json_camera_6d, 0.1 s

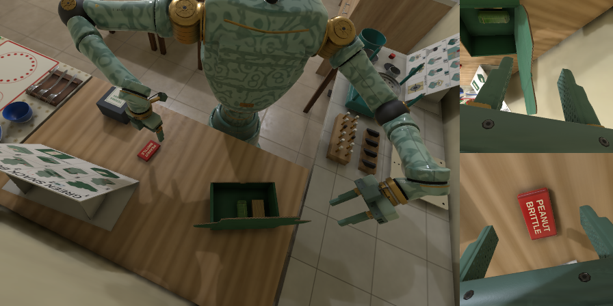R -298 -79 809, -12 45 89, 86 50 -14, 90. L 301 163 597, -74 49 46, 6 73 -68, 50. Base. Camera 1587, 12 -44 -89
{"right": {"position": [-0.298, -0.079, 0.809], "rotation": [0.504, -0.742, 0.442, 0.856, 0.498, -0.139], "gripper": 0.090}, "left": {"position": [0.301, 0.163, 0.597], "rotation": [0.668, 0.482, 0.567, 0.056, 0.728, -0.684], "gripper": 0.050}, "base": [0.000, 0.000, 0.000]}

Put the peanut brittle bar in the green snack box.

{"right": {"position": [-0.298, -0.078, 0.809], "rotation": [0.504, -0.742, 0.441, 0.855, 0.501, -0.135], "gripper": 0.090}, "left": {"position": [0.301, 0.164, 0.597], "rotation": [0.669, 0.481, 0.567, 0.056, 0.728, -0.683], "gripper": 0.050}, "base": [0.000, 0.000, 0.000]}
